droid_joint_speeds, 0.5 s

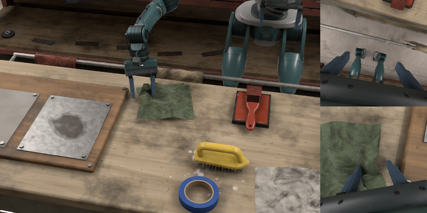R joints 77 39 -59 40 76 -75 -26, 675 -410 880, 38 15 -91, 38 -92 1, 60. L joints 113 18 -86 92 -68 100 -104, 416 25 1057, 0 0 -100, 0 -100 0, 110. Torso joints 316. Camera 1872 -55 1902, -73 -18 -66, -22 98 -2

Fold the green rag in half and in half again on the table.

[0.01, -0.02, 0.00, -0.06, 0.00, 0.00, -0.04, 0.45, 0.00, 0.00, 0.00, 0.00, 0.00, 0.00, 0.00, 0.00, 0.000]
